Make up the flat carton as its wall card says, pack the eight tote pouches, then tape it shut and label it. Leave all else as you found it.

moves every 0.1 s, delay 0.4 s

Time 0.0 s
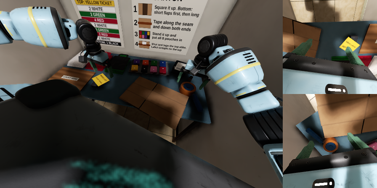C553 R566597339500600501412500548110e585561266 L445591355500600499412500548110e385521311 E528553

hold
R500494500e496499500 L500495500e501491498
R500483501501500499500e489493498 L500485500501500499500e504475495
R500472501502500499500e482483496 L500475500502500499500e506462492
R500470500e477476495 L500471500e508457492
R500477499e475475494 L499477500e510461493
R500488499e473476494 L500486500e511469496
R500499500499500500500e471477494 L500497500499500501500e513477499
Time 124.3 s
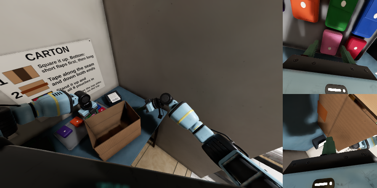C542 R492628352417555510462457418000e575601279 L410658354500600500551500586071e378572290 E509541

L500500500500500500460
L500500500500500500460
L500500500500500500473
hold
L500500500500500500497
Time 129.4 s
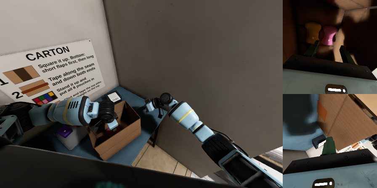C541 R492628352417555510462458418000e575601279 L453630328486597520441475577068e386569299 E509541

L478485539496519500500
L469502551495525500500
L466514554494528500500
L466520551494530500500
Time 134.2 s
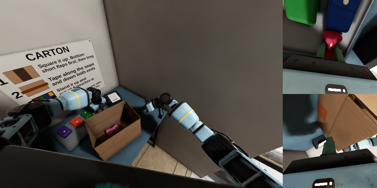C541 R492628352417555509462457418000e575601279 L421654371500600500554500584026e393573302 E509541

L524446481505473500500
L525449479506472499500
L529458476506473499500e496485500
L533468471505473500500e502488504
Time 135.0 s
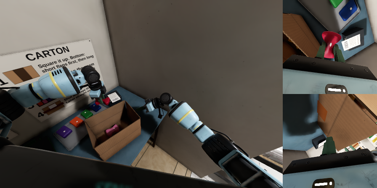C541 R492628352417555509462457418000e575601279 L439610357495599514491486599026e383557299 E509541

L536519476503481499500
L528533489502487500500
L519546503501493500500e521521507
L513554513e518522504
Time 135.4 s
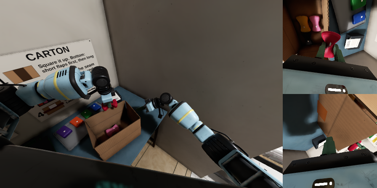C541 R492628352417555510462457418000e575601279 L456607341488597519455478587026e391559305 E509541

L508558515e515524501
L505558513
L501555510
L498551507
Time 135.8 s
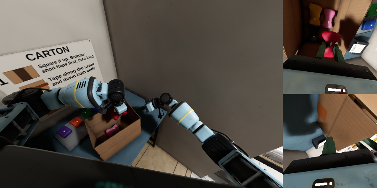C541 R492628352417555510462458418000e575601279 L467622339485597520441476577026e401568308 E509541

L497542504
L497530502
L499516501
hold
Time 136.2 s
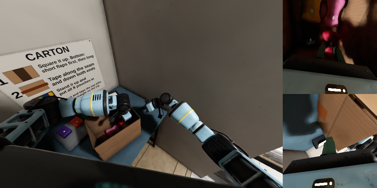C541 R492628352417555510462458418000e575601279 L469646343485597519441476577026e406579307 E509541

hold
hold
hold
hold
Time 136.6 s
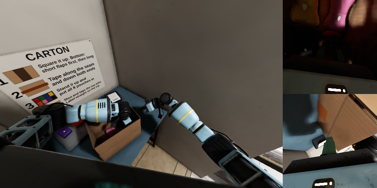C541 R492628352417555510462458418000e575601279 L469657344486597519441476577026e407583306 E509541

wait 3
L500500500500500501540
L500500500500500501540
L500500500500500500538
hold
L500500500
hold
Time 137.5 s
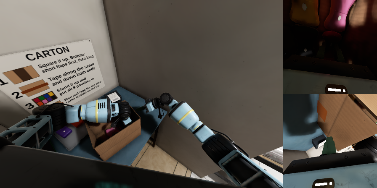C541 R492628352417555510462457418000e575601279 L469657344485597519441476577044e407583306 E509541

L502485498
L505460495e495480506
L506440493
L504435491
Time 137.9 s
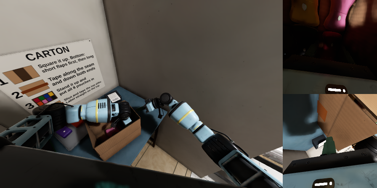C541 R492628352417555510462457418000e575601279 L469657344485597519441476577067e407583306 E509541

L500436489
L497435490
L491439490499501500505e488470502
L484447490498502500500
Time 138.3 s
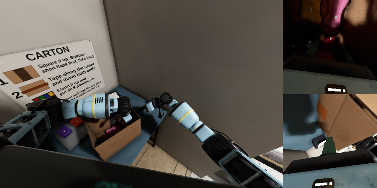C541 R492628353417555510462458418000e575601279 L470639342486597520441475577067e404573308 E509541

L469464490497506499500
L451486489495511498500
L439500489493514498500
L436505489493516498500
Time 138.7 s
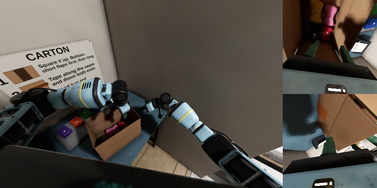C541 R492628352417555509462457418000e575601279 L466610337486597519443476578072e398561308 E509541

L436505489493516497500
L436505488493516497500
L436505489493516497500
L435506489493516498500
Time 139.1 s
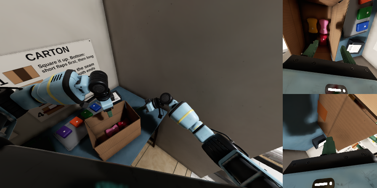C541 R492628352417555510462457418000e575601279 L446607333491599514456484588072e377558293 E509541

L437509490494516498500
L440514492495517499500
L443522494497518500500
L446530497499520500500
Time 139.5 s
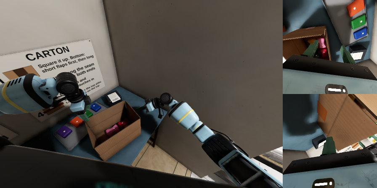C541 R492628352417555510462458418000e575601279 L419609328498600505478495597072e361554271 E509541

L449537500500521500500
L451543502501521501500
L452546503502522501500
L453546504502522501500
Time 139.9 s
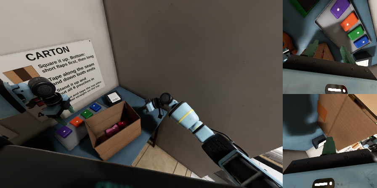C541 R492628352417555510462457418000e575601279 L393617326501600498503502600072e356551258 E509541

L464536503501517501500
L483518501501509501500
hold
hold
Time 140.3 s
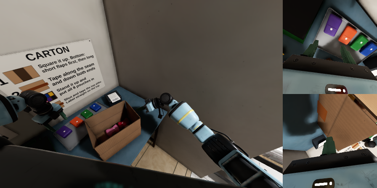C541 R492628352417555510462457418000e575601279 L372635327501600499534500594072e356553257 E509541

hold
L500500501
L500502502
L502514504
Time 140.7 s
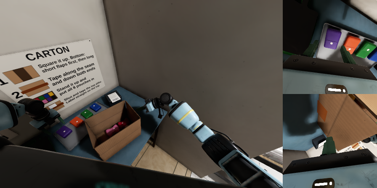C541 R492628352417555510462458418000e575601279 L366642327500600501545499589072e356554258 E509541

L503527506499499500500
L503534505
L501533503500499500470e507511516
L501520504
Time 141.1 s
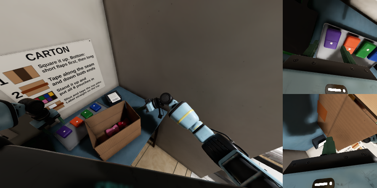C541 R492628352417555510462458418000e575601279 L366643328500600501545499589072e357555259 E509541

L502506507
L503507504
L501510502
L501508501
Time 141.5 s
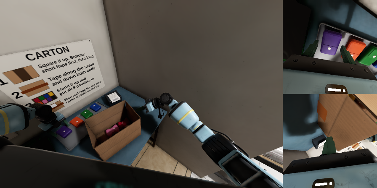C541 R492628352417555510462458418000e575600279 L367657330500600500543500590059e360560266 E509541

L500503500
L500501500
L500501500500500500490
L500501500500500500490
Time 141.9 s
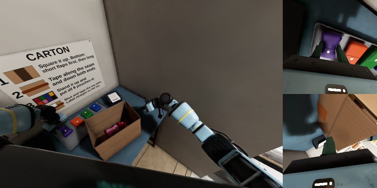C541 R492628353417555510462457418000e575601280 L367660332500600500543500590043e361562268 E509541

L500501500500500500490
L500501500500500500493
hold
hold
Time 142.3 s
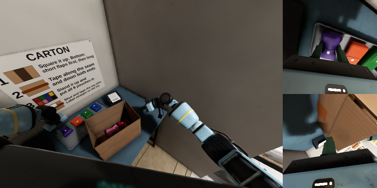C541 R492628353417555510462457418000e575601280 L368660332500600500543500590033e361562268 E509541

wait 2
L500479498
L502457495500498500500
L511446495500493500500
L523447495499488499500
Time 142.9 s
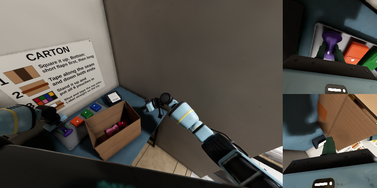C541 R492628353417555510462457418000e575601280 L368660332500600500543500590026e361562268 E509541

L532447496499485499500
L538447497498482499500
L541448497498481499500
L542450496498481499500
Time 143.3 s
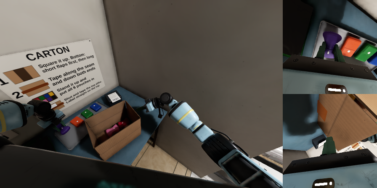C541 R492628353417555510462458418000e575601280 L371643330500600500537500593026e357554260 E509541

L546457496498481499500
L551467496498481499500
L556479496498481499500
L561488495498481499500e512504531
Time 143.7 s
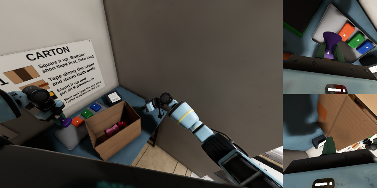C541 R492628353417555510462457418000e575601279 L386620328501600498512502599026e356551259 E509541

L565495494498480499500e516506536
L566499494498480499500e521507540
L567500493497481499500
L566501494497481499500
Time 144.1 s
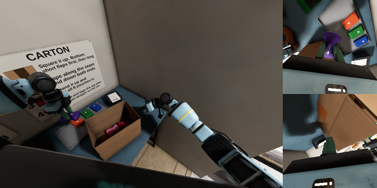C541 R492628353417555510462457418000e575601280 L409607325502600496484504599026e360552269 E509541

L562507494498482499500
L554514494499485500500
L540530494499489500500e525515523
L526545495499493499500
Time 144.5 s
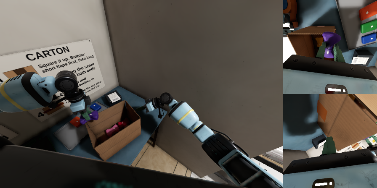C541 R492628352417555510462458418000e575601279 L437606322503600494457507590026e371556287 E509541

L513555496
L507559497
L503558497
L502554496
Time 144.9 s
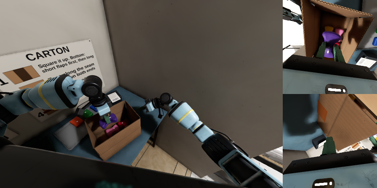C541 R492628352417555510462457418000e575601279 L457616319504600493440508580026e382563297 E509541

L501544497501500500500e506516498
L500532499
L500517500
hold
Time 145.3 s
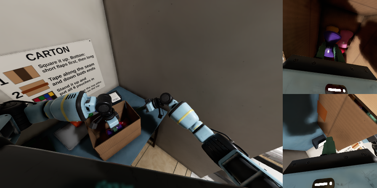C541 R492628352417555510462457418000e575601279 L461640318505600492439509579026e386575296 E509541

hold
hold
hold
L499500500500500500540
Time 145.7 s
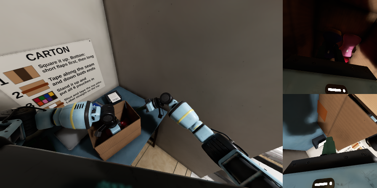C541 R492628352417555510462457418000e575601279 L461652318506600493439509579026e387578296 E509541

L500500500500500500540
L500500500500501500532
hold
hold
hold
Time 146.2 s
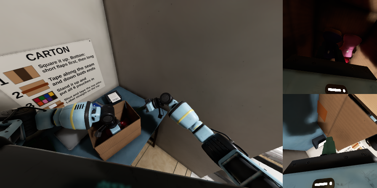C541 R492628352417555510462457418000e575601279 L461652318506600493439509579043e387578296 E509541

L500495500
L498472503
L496447505
L497435506
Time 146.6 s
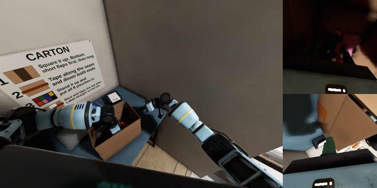C541 R492628352417555510462457418000e575601279 L461652318506600493440509579067e387578296 E509541

L498433506
L499434506e497470507
L496438507500501500505
L480457511500507500500
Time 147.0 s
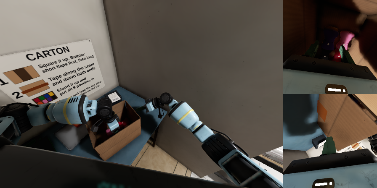C541 R492628353417555510462458418000e575601280 L460633319506600494440509579067e384570297 E509541

L462478516501513500500
L446496520501518501500
L438505523502521501500
L436509524502522501500
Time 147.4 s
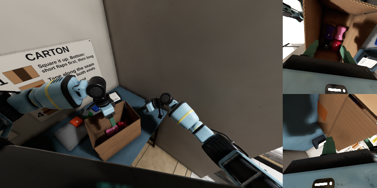C541 R492628352417555510462457418000e575601279 L456608322505600494443508582072e381559297 E509541

L437510523502522501500
L440514521502522501500
L442521518502522501500
L444529516502522501500e491499484
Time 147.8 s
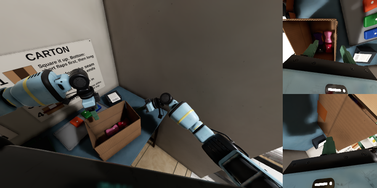C541 R492628352417555510462457418000e575601279 L431609332503600494469506595072e370556285 E509541

L446536514502522501500
L449540513503523501500
L451546511502523501500
L452545511502523501500
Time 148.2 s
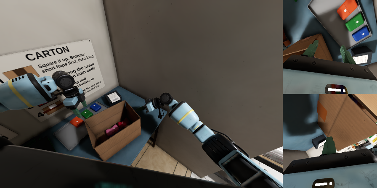C541 R492628352417555510462457418000e575601279 L407618340501600496501504600072e365556277 E509541

L455542510502521501500
L472527506502513500500
L491510503501505500500
L501501501
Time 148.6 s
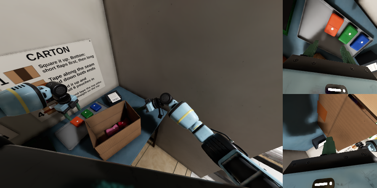C541 R492628353417555510462457418000e575601280 L385636346500600498533502594072e364560275 E509541

hold
hold
hold
L501517500500502500500
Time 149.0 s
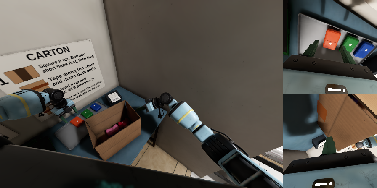C541 R492628353417555510462458418000e575601280 L378643348500600500544500590072e365562276 E509541

L503533500500503500500
L503542500500503500500
L500537501e509513510
L500523499
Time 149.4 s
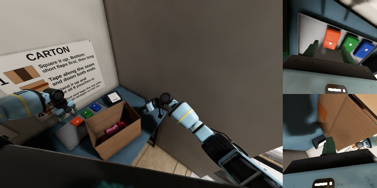C541 R492628353417555510462458418000e575601280 L378645348500600500545500589072e365563277 E509541

L500507500
hold
L500500500500500501460
L500501500500500500460
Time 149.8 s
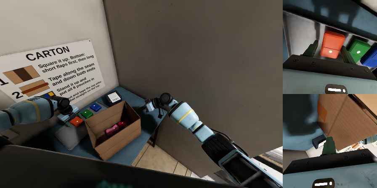C541 R492628352417555509462457418000e575601279 L379660348500600500547500588072e369569280 E509541

L500500500500500500466
hold
hold
L500500500500500500497
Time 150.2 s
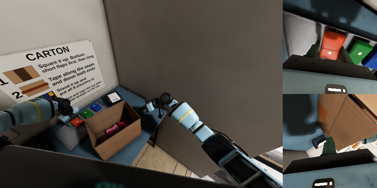C541 R492628352417555510462457418000e575601279 L379660348500600500547500588048e369569280 E509541

hold
hold
hold
hold
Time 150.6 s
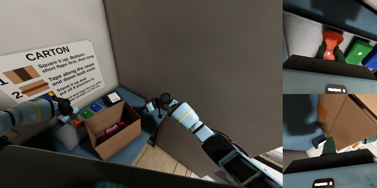C541 R492628352417555510462457418000e575601279 L379660348500600500547500588026e369569280 E509541

L501478500500499500500
L504456500500498500500
L514446497500493500500
L526449493499487499500
L536449492498483499500
L541450492498481499500
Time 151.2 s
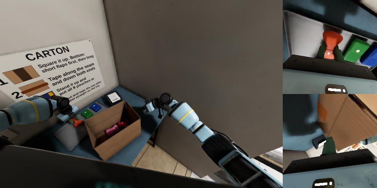C541 R492628352417555510462458418000e575601279 L379651348500600500546500589026e367565278 E509541

L544451491498480499500
L545451490498479499500e502488507
L547457489498479499500
L551465489497480499500
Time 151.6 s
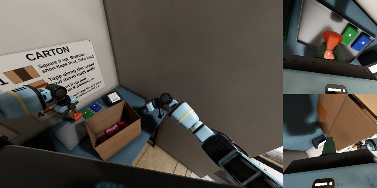C541 R492628352417555510462457418000e575601279 L393629344500600499525501597026e364558275 E509541

L556475488497480499500
L559484487498479499500
L562493486498479499500
L565497485498480499500e526503531
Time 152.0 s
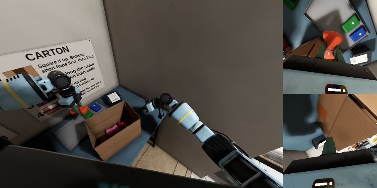C541 R492628352417555510462458418000e575601279 L416609338502600496491504600026e365555279 E509541

L566500485497480500500e530503533
L565501486498480500500
L560510489498482499500
L554519494499485499500
